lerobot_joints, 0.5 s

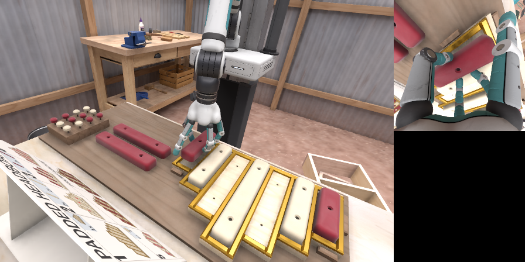R joints -22 34 118 0 28 -68, 483 173 88, 0 0 -100, 0 100 0, 52, tips 0 -34 146, 100 -33 140, 20 28 146, -20 28 146, -94 -30 144. Torso joints 718. Base. Camera 961 424 474, -73 -41 -54, -54 84 9
{"j1.pos": -21.9, "j2.pos": 34.4, "j3.pos": 117.5, "j4.pos": 0.5, "j5.pos": 28.2, "j6.pos": -68.3, "grip.pos": 33, "thumb_x.pos": 0.0, "thumb_y.pos": -33.7, "thumb_z.pos": 146.5, "index_x.pos": 99.7, "index_y.pos": -32.5, "index_z.pos": 140.1, "middle_x.pos": 19.9, "middle_y.pos": 27.6, "middle_z.pos": 145.9, "ring_x.pos": -20.1, "ring_y.pos": 27.8, "ring_z.pos": 145.9, "little_x.pos": -93.6, "little_y.pos": -30.3, "little_z.pos": 143.7, "t1.pos": 718.0, "forward.pos": 0.0, "left.pos": 0.0, "turn_left.pos": 0.0}

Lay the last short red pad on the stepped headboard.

{"j1.pos": -22.0, "j2.pos": 37.4, "j3.pos": 117.2, "j4.pos": 0.0, "j5.pos": 25.2, "j6.pos": -67.8, "grip.pos": 24, "thumb_x.pos": 0.0, "thumb_y.pos": -24.7, "thumb_z.pos": 142.9, "index_x.pos": 100.3, "index_y.pos": -32.7, "index_z.pos": 139.9, "middle_x.pos": 16.8, "middle_y.pos": 20.1, "middle_z.pos": 143.2, "ring_x.pos": -17.8, "ring_y.pos": 21.2, "ring_z.pos": 143.9, "little_x.pos": -94.2, "little_y.pos": -30.7, "little_z.pos": 143.2, "t1.pos": 718.0, "forward.pos": -0.1, "left.pos": -0.1, "turn_left.pos": 0.0}
